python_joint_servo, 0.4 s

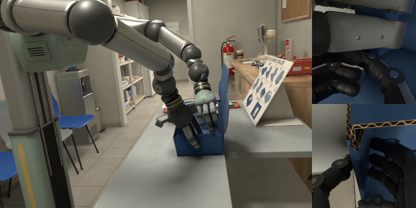R joints 79 33 -109 99 -49 -30 57, 569 -121 48, 38 10 -92, -4 99 9, 14, tips 0 -18 145, 23 16 146, 0 14 146, -23 11 145. L joints 79 10 -109 67 -31 9 54, 626 -119 86, 15 -59 -80, 17 81 -56, 0, tips 0 -9 140, 23 -11 108, 0 -11 108, -23 -11 109. Torso joints 828. Base. Camera 604 -986 393, -18 96 -22, 98 16 -10
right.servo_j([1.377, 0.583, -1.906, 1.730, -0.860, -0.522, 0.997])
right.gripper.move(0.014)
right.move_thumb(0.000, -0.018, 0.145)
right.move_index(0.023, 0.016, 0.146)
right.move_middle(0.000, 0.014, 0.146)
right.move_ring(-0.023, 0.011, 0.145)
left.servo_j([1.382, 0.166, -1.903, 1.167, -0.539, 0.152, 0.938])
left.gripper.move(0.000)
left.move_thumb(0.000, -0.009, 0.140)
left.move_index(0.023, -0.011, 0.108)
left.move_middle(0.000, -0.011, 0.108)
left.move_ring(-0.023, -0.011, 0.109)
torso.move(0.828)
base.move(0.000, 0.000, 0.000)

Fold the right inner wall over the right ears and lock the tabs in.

right.servo_j([1.376, 0.581, -1.906, 1.726, -0.859, -0.519, 0.994])
right.gripper.move(0.000)
right.move_thumb(0.000, -0.013, 0.144)
right.move_index(0.023, 0.013, 0.145)
right.move_middle(0.000, 0.012, 0.145)
left.servo_j([1.351, 0.147, -1.916, 1.122, -0.528, 0.163, 0.918])
left.move_thumb(0.000, 0.002, 0.146)
left.move_middle(0.000, -0.011, 0.109)
